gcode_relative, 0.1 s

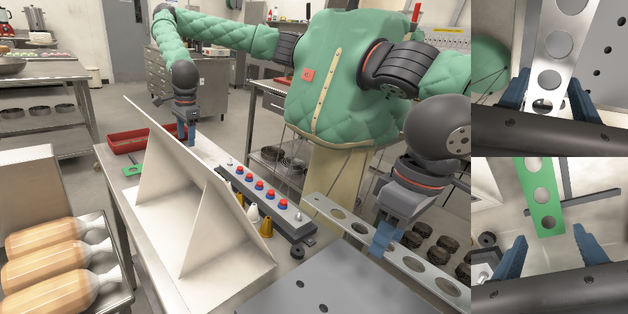R 601 -117 923, 0 0 -100, 8 -100 0, 63. L 489 495 965, 0 0 -100, 100 5 0, 52. Camera 889 601 1273, -50 -73 -47, -84 53 7

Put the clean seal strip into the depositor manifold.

T1 G91 G1 X5.5 Y0.4 Z-1.6
T2 G91 G1 X0.2 Y0.2 Z-0.2 A0.0 B0.0 C0.0 S41.6
